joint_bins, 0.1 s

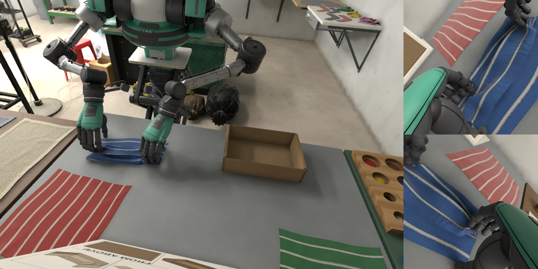R joints 58 28 -64 98 28 -73 49, 556 -35 817, 1 -1 -100, 98 21 1, 58, tips 15 10 125, 21 83 125, 3 83 125, -12 84 122, -28 86 109. L joints 67 52 -74 102 50 -52 34, 560 158 815, 1 -1 -100, -93 36 -1, 59, tips 15 -10 124, 21 -83 125, 4 -84 125, -12 -79 122, -27 -81 109. Torso joints 229. Base. Camera 1071 385 1357, -76 -10 -65, -18 98 5

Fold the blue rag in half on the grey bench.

128 128 128 129 128 127 129 153 128 128 128 128 128 128 129 128 128 128 128 128 128 128 128 127 129 128 130 126 128 130 151 128 128 128 128 128 128 128 128 128 128 128 128 128 128 128 128 128 128 128
